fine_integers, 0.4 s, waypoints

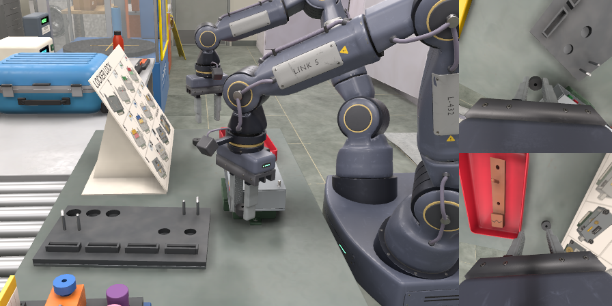R 446 -378 83, 0 0 -100, 95 32 0, 45. L 410 141 80, 1 1 -100, 52 -85 0, 26. Base. Camera 515 888 505, -10 -92 -39, -100 10 2
44564,-37767,8347,-18246,-25539,38,4457,40985,14086,7994,-30202,-8502,-161,2643,0,0,0

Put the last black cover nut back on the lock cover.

47615,-37404,5799,-17165,-26337,20,4457,38171,11618,11793,-28489,-13152,-76,0,-9,-7,0
